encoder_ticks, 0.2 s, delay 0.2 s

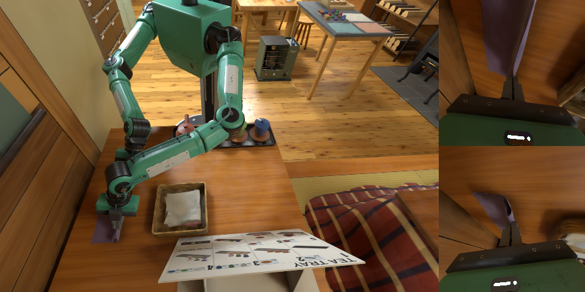R joints 74 -19 -89 51 -139 62 31, 701 281 54, 59 21 -78, -65 70 -31, 2. L joints 72 40 -72 60 67 -65 -113, 821 393 51, 41 -1 -91, -66 69 -30, 2. Torso joints 529. Base. Camera 788 784 725, -51 -40 -76, -64 76 2
2887,1837,1040,2625,461,2757,2401,2,2862,2499,1229,2732,2809,1308,758,2,529,0,0,2048

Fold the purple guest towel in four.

2865,1820,1034,2614,455,2745,2420,2,2842,2525,1224,2757,2803,1308,759,4,529,0,0,2048
